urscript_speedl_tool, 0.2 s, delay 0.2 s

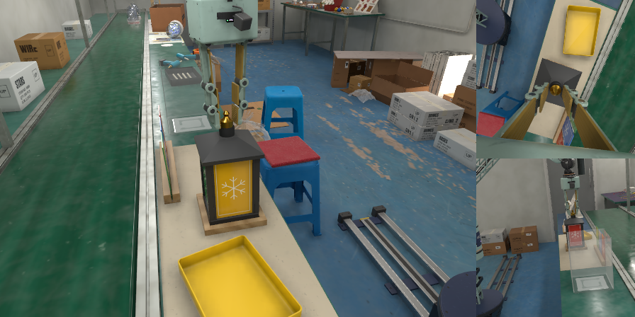R -32 277 691, 0 100 0, -91 0 -42, 39. Base. Camera 551, -1 49 87, 100 2 0

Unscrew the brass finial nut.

speedl(in_tool([0.003, -0.001, -0.002, 0.00, 0.00, 1.50]), a=5)
rq_move(198)
set_base([0.000, 0.000, 0.00])
